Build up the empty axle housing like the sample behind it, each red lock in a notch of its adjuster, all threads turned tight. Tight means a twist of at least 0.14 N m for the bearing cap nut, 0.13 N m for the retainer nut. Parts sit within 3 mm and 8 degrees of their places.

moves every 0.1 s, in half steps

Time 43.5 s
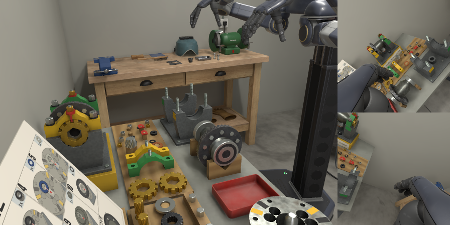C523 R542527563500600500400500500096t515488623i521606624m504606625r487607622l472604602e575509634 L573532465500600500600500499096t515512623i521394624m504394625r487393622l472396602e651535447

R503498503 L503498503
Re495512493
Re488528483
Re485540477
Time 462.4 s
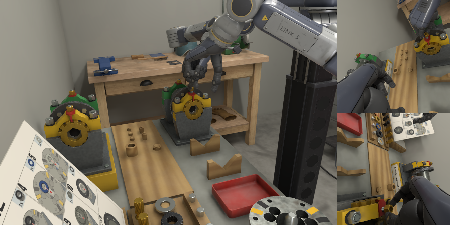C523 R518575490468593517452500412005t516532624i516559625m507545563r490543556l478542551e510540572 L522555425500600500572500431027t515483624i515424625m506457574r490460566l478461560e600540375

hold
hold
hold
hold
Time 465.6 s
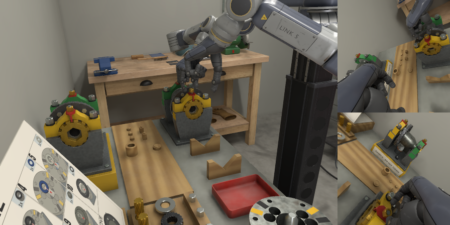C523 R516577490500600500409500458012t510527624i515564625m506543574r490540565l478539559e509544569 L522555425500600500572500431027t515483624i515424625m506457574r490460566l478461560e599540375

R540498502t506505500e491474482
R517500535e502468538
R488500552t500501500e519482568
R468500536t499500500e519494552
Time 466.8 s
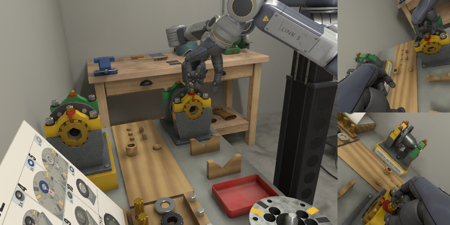C523 R520577492500600500409499458012t516530625i515570627m506543574r490540566l478539560e510539574 L522555424500600500572500431027t515483624i515424625m506457574r490460566l478461560e600540375

R462500502i499494499
R486500467i500498499
R517500449
R537498471e485498449
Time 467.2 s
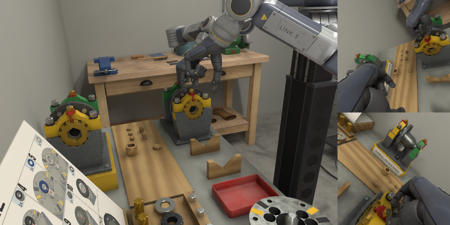C523 R517577489500600500409500458014t510524625i515564625m506543574r490540566l478539560e509540570 L522555425500600500572500431027t515483624i515424625m506457574r490460566l478461560e599540375

R541498503t507506499e495496481
R519500537t503503500e509498530
R488500552t500501500
R465500536t499500500i499499500
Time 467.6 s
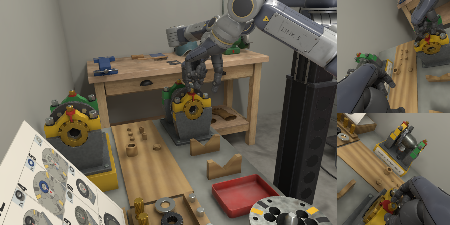C523 R521577490500600499409499458011t516530624i516569626m506543574r490540566l478539560e510539573 L522555424500600500572500431027t515483624i515424625m506457574r490460566l478461560e600540375

R463500503i499494499
R486500467
R515500450
R537498471i500500501e485494449
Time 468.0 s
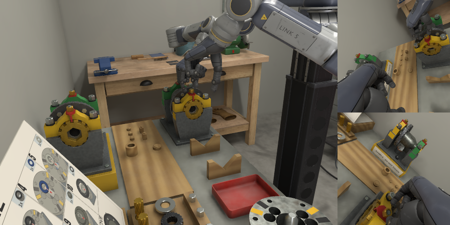C523 R517577489500600500409500458014t510525625i515564625m506543574r490540566l478539560e509540570 L522555425500600500572500431027t515483624i515424625m506457574r490460566l478461560e599540375

R540498502t506505500
R517500535
R488500552i500500499
R466500534
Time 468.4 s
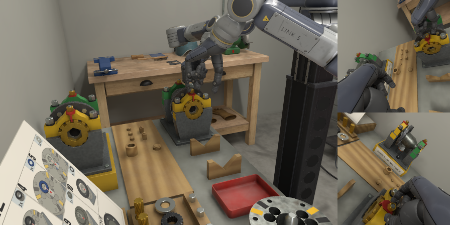C523 R520577492500600500409500458012t515530625i515569627m506543574r490540566l478539560e510540574 L522555424500600500572500431027t515483624i515424625m506457574r490460566l478461560e600540375

R465500502i500494498
R487500466i500498500e487490463
R515500450
R537498471
